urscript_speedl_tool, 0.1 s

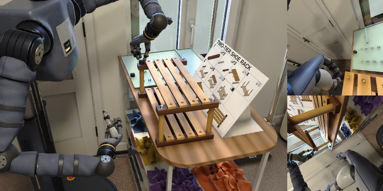R -128 677 890, -20 -56 80, 32 74 60, 96, tips 15 -12 123, 21 106 124, 4 106 125, -13 107 122, -28 104 102. L -13 586 1228, 0 100 0, 78 0 -63, 17, tips 15 -31 124, 23 -63 125, 6 -63 125, -9 -40 66, -21 -39 60. Base. Camera 806, 0 55 84, 100 1 0

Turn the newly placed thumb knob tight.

speedl(in_tool([0.000, 0.000, 0.000, 0.00, 0.00, 0.00]), a=5) # right
rq_move(0) # right
set_thumb([0.000, 0.000, 0.000]) # right
set_index([0.000, 0.000, 0.000]) # right
set_middle([0.000, 0.000, 0.000]) # right
set_ring([0.000, 0.000, 0.000]) # right
set_little([0.000, 0.000, 0.000]) # right
speedl(in_tool([0.004, 0.005, 0.000, 0.01, 0.00, -1.98]), a=5) # left
rq_move(208) # left
set_thumb([0.000, 0.000, 0.000]) # left
set_index([0.000, 0.000, 0.000]) # left
set_middle([0.000, 0.000, 0.000]) # left
set_ring([0.000, 0.000, 0.000]) # left
set_little([0.000, 0.000, 0.000]) # left
set_base([0.000, 0.000, 0.00])
